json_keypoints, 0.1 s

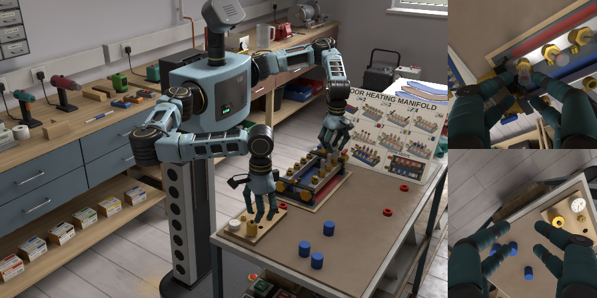R 464 -356 173, 0 0 -100, -84 54 0, 30, tips 19 -23 131, 19 23 131, -19 23 131, -19 -23 131. L 437 189 139, 0 0 -100, -49 -87 0, 22, tips 19 19 131, 19 -19 131, -19 -18 131, -19 18 131. Base. Camera 996 -1211 889, -54 71 -46, 80 60 -2
{"right": {"points": [464.4, -357.0, 293.3, 485.7, -369.9, 173.3, 443.2, -342.9, 173.4], "thumb": [18.7, -23.2, 130.8], "index": [18.6, 23.4, 131.1], "middle": [-18.6, 22.9, 131.0], "ring": [-18.6, -23.2, 131.1]}, "left": {"points": [437.2, 188.8, 259.0, 426.7, 170.8, 139.1, 447.2, 206.9, 139.0], "thumb": [18.6, 19.0, 130.9], "index": [18.6, -18.7, 131.3], "middle": [-18.6, -18.3, 131.0], "ring": [-18.6, 18.3, 131.0]}, "base": [0.0, 0.0, 0.000]}

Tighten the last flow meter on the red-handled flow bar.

{"right": {"points": [464.3, -357.1, 293.4, 485.6, -369.9, 173.4, 443.1, -343.0, 173.5], "thumb": [17.9, -22.6, 131.0], "index": [18.6, 23.2, 131.4], "middle": [-18.6, 23.2, 131.1], "ring": [-18.6, -23.3, 131.0]}, "left": {"points": [435.0, 177.5, 259.6, 437.2, 156.9, 139.6, 432.1, 198.1, 139.6], "thumb": [18.5, 19.1, 130.9], "index": [18.6, -18.6, 131.4], "middle": [-18.6, -18.5, 130.9], "ring": [-18.6, 18.8, 131.1]}}
